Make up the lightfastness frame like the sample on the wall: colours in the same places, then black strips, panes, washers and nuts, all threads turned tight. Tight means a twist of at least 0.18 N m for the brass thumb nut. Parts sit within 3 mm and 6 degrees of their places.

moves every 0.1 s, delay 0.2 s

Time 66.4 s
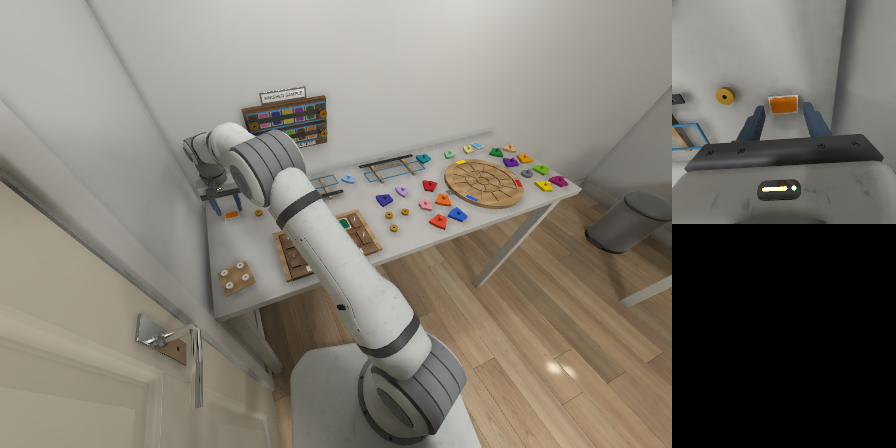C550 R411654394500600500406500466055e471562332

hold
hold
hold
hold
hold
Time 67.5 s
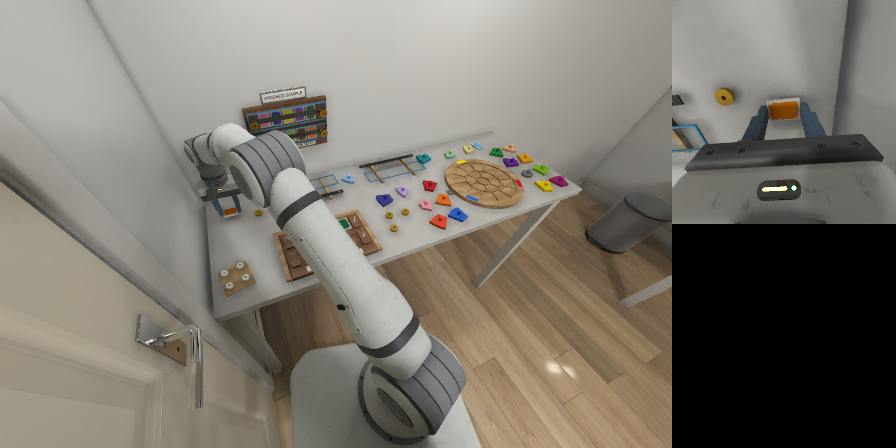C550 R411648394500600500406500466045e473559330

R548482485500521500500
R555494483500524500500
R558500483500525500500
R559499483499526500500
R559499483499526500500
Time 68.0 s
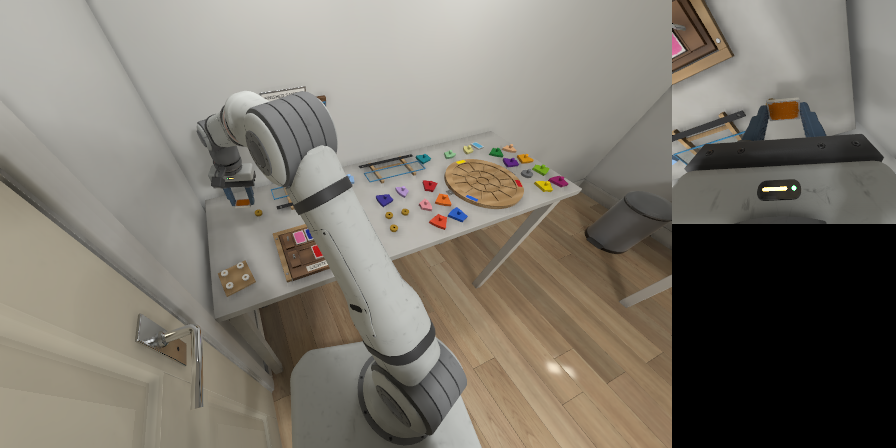C550 R433637388499600501400499500045e489539321

R558500483499525499500
R558500483500525499500
R558499483500526499500
R559499483500526500500
R558500483500525500500
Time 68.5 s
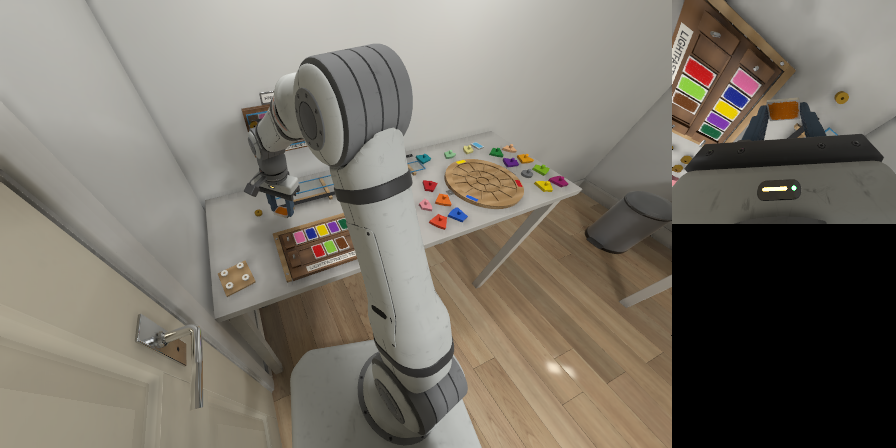C550 R465637379500600500411499547045e507526311

R558500483499525500500
R558500483499526499500
R558500484500525499500
R555502485500524499500
R540513489500517499500
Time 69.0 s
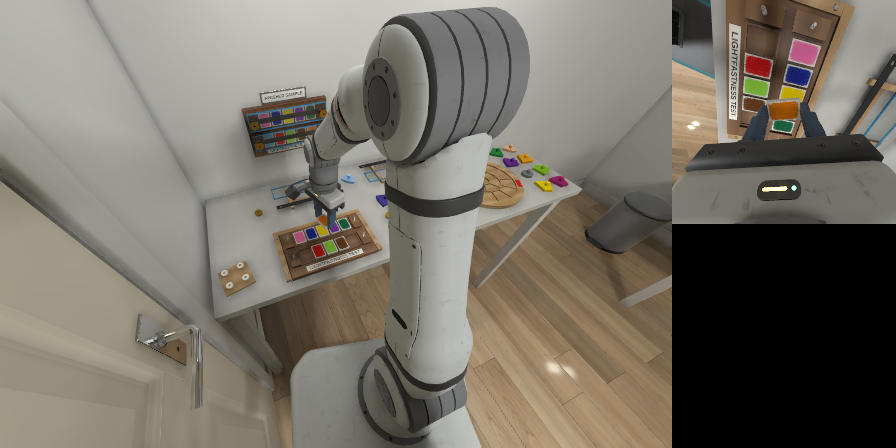C550 R496638369499600500444500583045e521520299

R522524494500509499500
R508524498500504499500
R502517500500501500500
R500511501
R500508501
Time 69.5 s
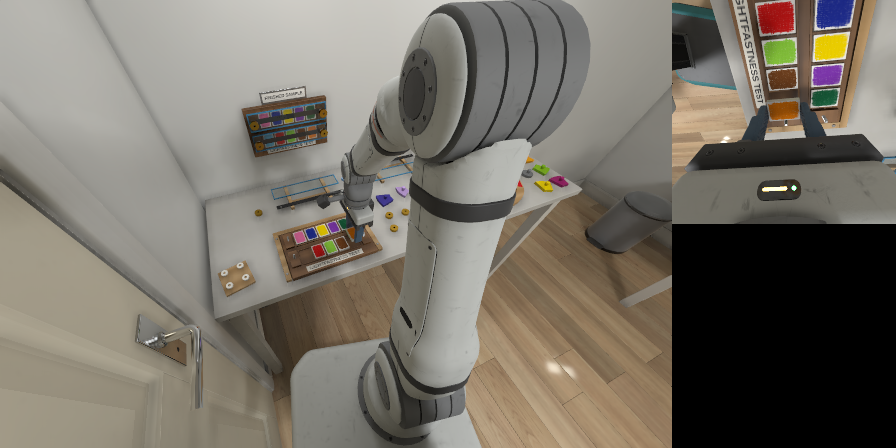C550 R511646365500600500464500593045e523520302

hold
hold
hold
hold
hold
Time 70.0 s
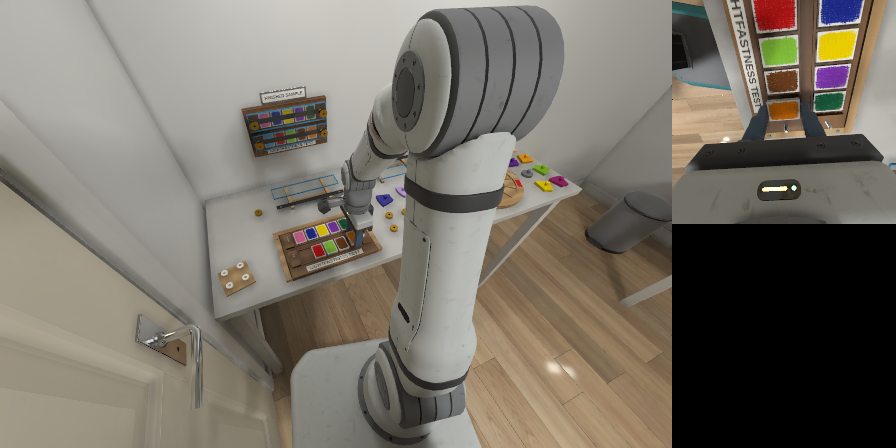C550 R511649365500600500463500593045e523521304

hold
hold
R499503500
R499507500
R499508500
R500508500
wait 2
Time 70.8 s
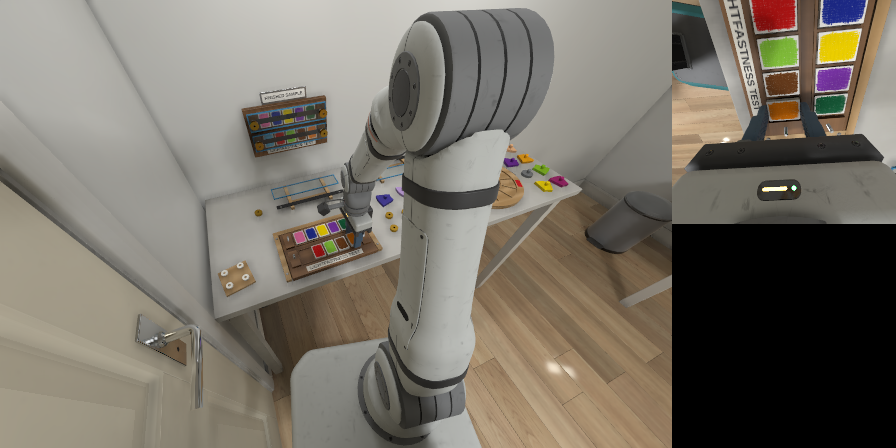C550 R511651365500600500463500593045e523522306

hold
hold
hold
R500501500500500500510
hold
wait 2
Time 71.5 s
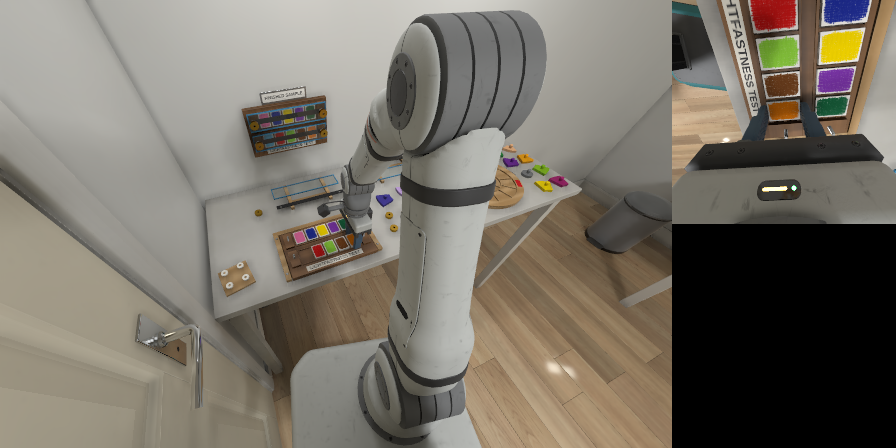C550 R511652365500600500463500593052e523522307

hold
hold
R500494499
R500486499
R500475500
R500469500
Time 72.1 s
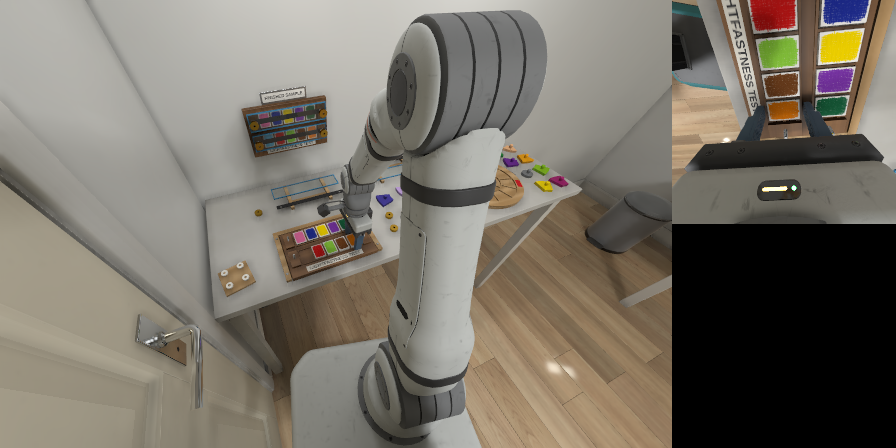C550 R511650365500600500463500593055e523521304

R500472500
R500481500
R500491501
hold
hold
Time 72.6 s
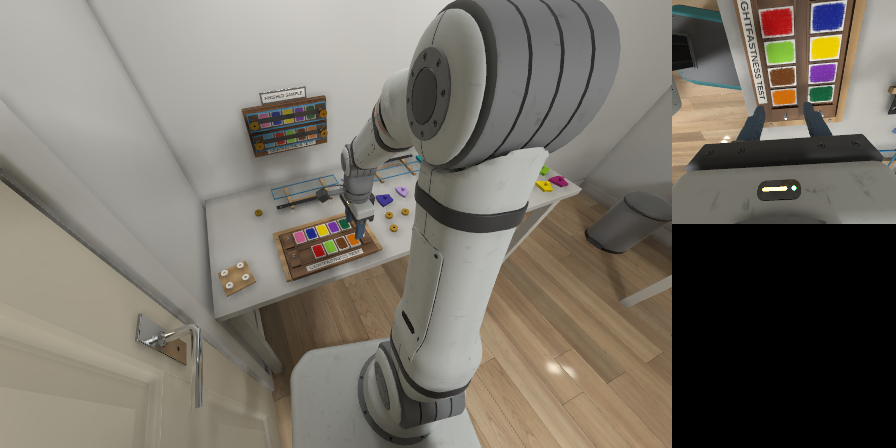C550 R511638365500600500463500593055e525518296

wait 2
B500500498
B501500493
B503500485
B504500474
R501500500 B505500464
B506499454
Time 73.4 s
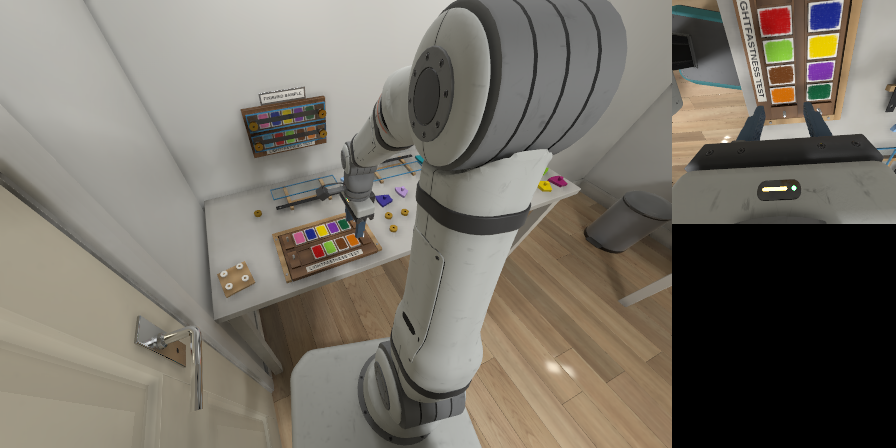C550 R511638365500600500463500593055e525518296

R501500500500501500500 B507499444
B508499435
B510498427
B511497419
R501500501 B512497411
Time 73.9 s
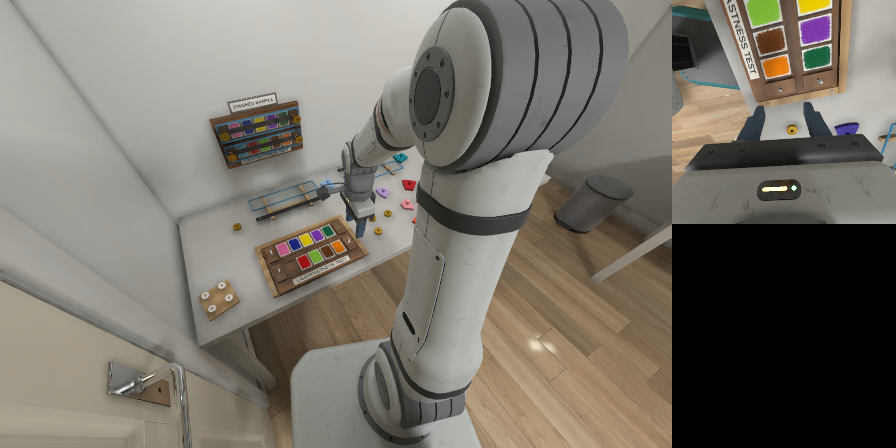C550 R511638365500600500464500593055e526518297

B513496407
B515494403
B514495400
R499500499 B513494396
B515490400
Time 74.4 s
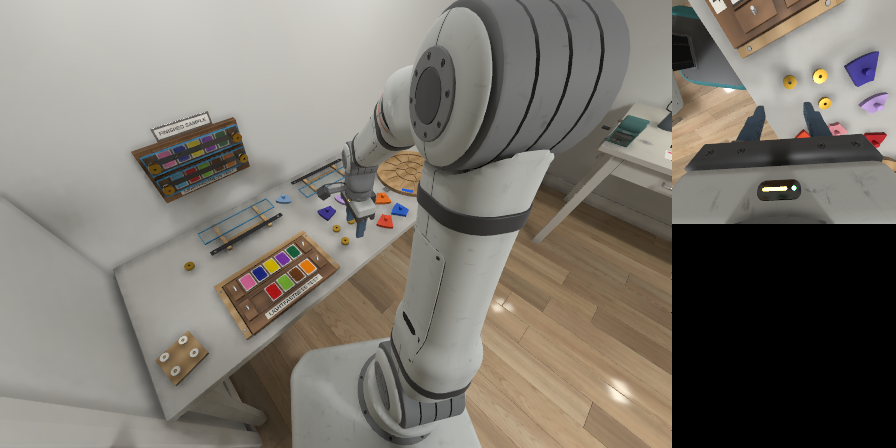C550 R511638365500600500464500593055e525519296

B514490400
B513490398
B517484408
B516486412
B513488414
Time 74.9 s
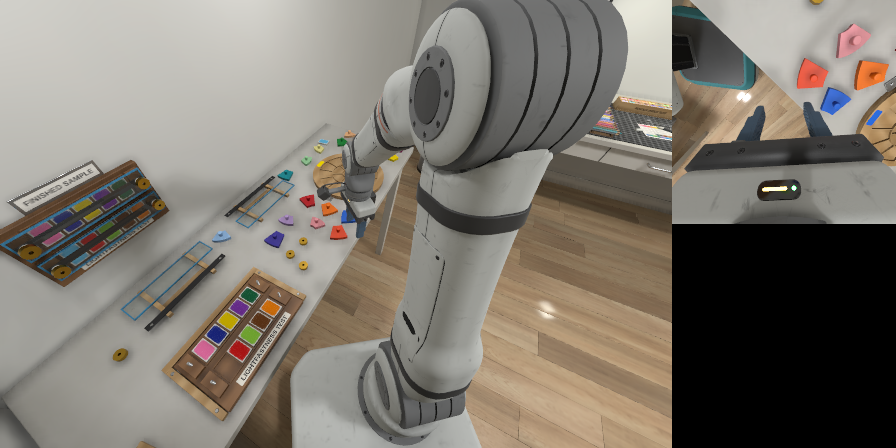C549 R512637365500600501464500593055e527518298

B514482425
R499503503 B499500499
B499500498
hold
hold
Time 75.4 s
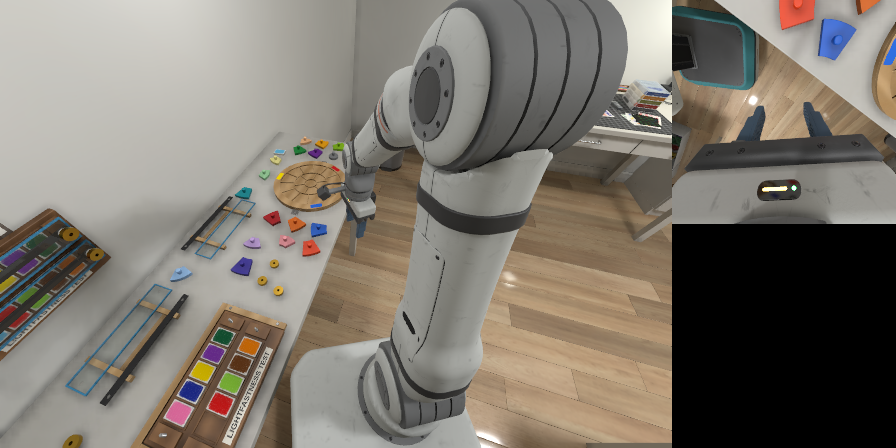C550 R511638365500600500464500593055e524519296

hold
hold
hold
R499501500
hold
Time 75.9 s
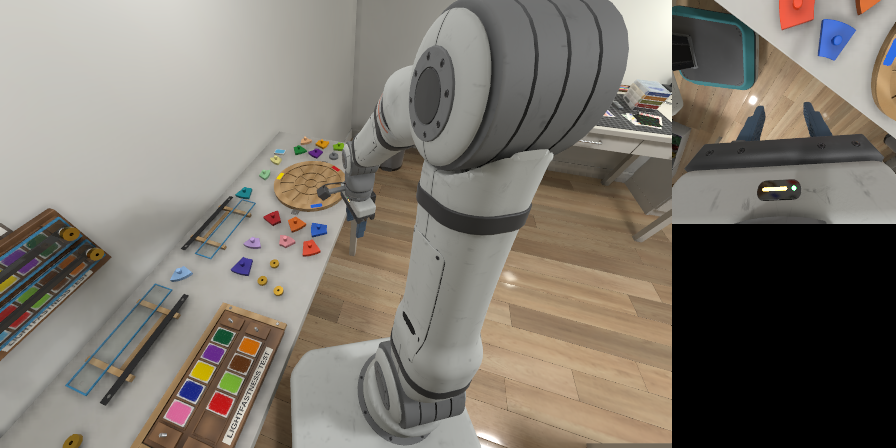C550 R511638365500600500464500593055e524518296

hold
B500500500
hold
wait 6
R497499500 B498500512
R489499498500497500500 B495496535
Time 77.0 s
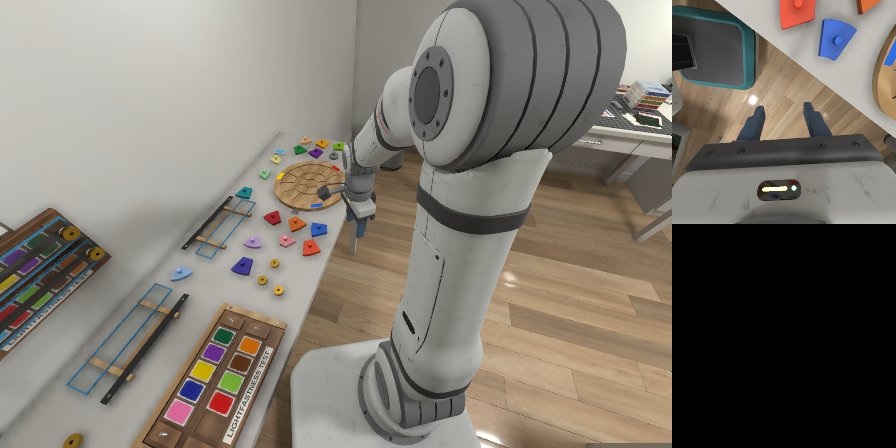C550 R511638365500600500464500593055e524519296

R487499496500496500500 B501500498
R497500498500499500500
R500502504500500500500
B500502489
B500502480
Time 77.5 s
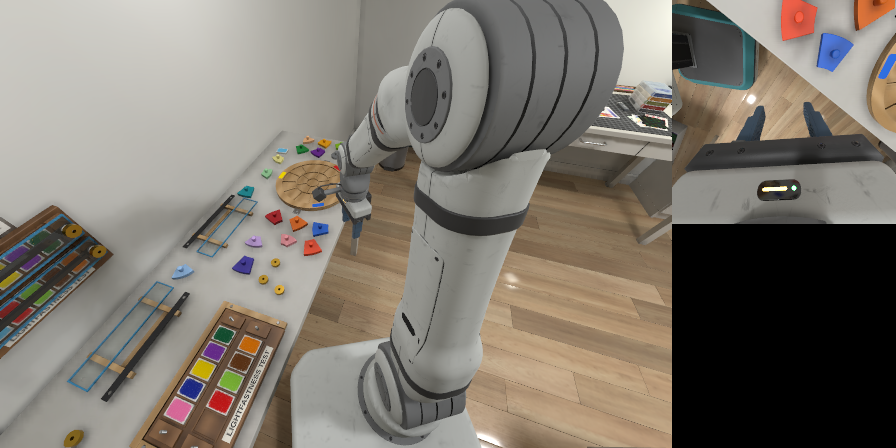C550 R508638364500600500461500592055e524519295

R502501502 B499502468
B498503454
B498502440
B498502426
R501501500 B498502412
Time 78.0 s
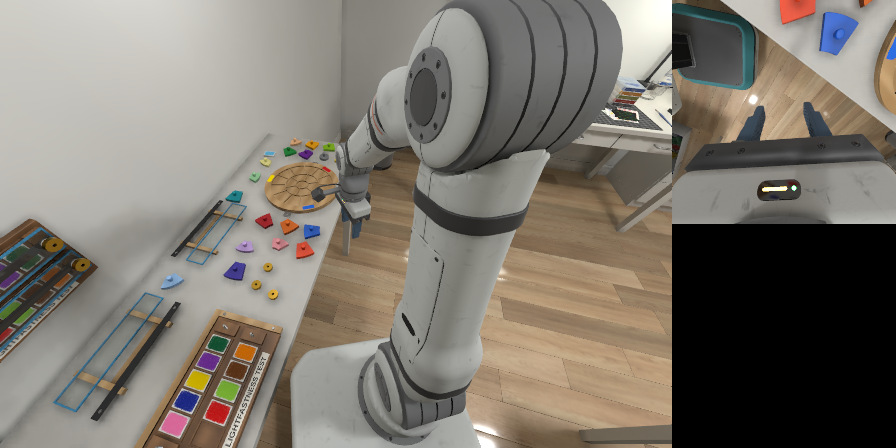C550 R508638365500600501461499592055e524518296

R501500499 B498501402
B498500396
B497500390
R500499499 B499497392
B498497394
